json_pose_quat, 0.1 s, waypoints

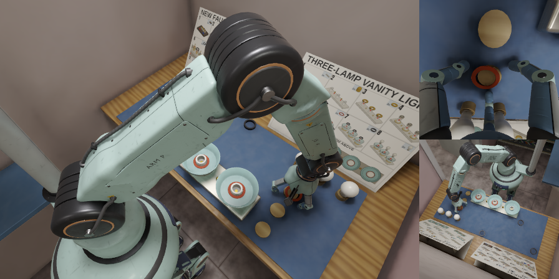R 404 -269 29, -1 1 -100, 42 91 1, 79, tips 0 -48 147, 41 24 146, -41 24 147. Base. Camera 41 -279 743, 39 42 -82, 69 -72 -4
{"arm": {"position": [0.404, -0.269, 0.029], "rotation": [0.004, -0.216, -0.976, -0.004], "gripper": 0.079, "thumb": [0.000, -0.048, 0.147], "index": [0.041, 0.024, 0.146], "middle": [-0.041, 0.024, 0.147]}, "base": [0.000, 0.000, 0.000]}

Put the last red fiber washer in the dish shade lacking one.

{"arm": {"position": [0.404, -0.268, 0.027], "gripper": 0.077, "thumb": [0.000, -0.045, 0.147], "index": [0.039, 0.022, 0.146], "middle": [-0.039, 0.022, 0.147]}}
